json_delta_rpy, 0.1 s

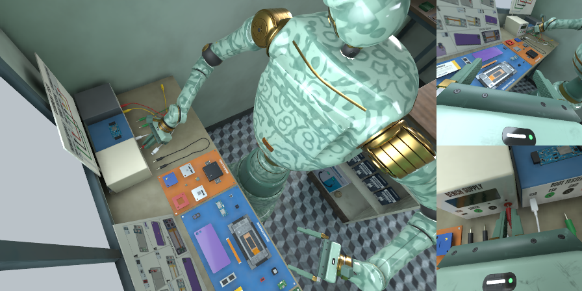R 511 -327 46, 78 -4 -63, -5 -100 0, 10. L 263 330 176, 54 -79 -29, -82 -58 3, 110. Base. Camera 536 182 961, -29 -34 -90, -84 54 7

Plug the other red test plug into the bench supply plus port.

{"right": {"position": {"x": 4.9, "y": -0.1, "z": -0.1}, "rotation": {"roll": -0.2, "pitch": -0.2, "yaw": 0.0}, "grip": 0.00}, "base": {"forward": -0.1, "left": 0.0, "turn_left": 0.0}}
